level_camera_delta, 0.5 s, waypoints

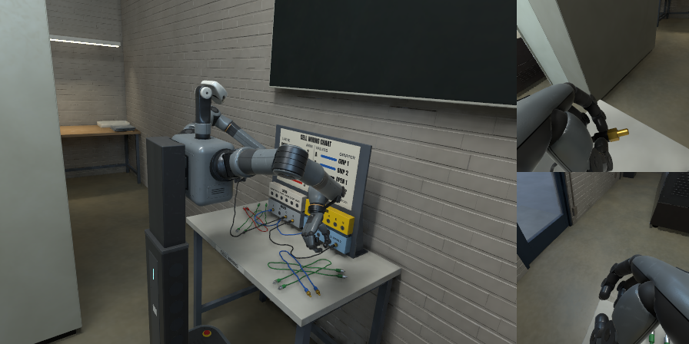R 269 581 1047, 44 86 -28, -77 20 -61, 8, tips 17 29 108, 25 63 109, 6 44 75, -13 40 67. L -82 565 1757, 1 92 40, 99 -5 10, 0, tips 16 -34 107, 25 -56 109, 6 -45 63, -13 -42 57. Base. Camera 807, 2 27 96, 100 -6 0

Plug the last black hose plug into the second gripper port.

R500500500500500500501t500499500i500500500m500500499r500500500 L590516416511522498499t505483491i499516489m500500500r500501501 B500500500
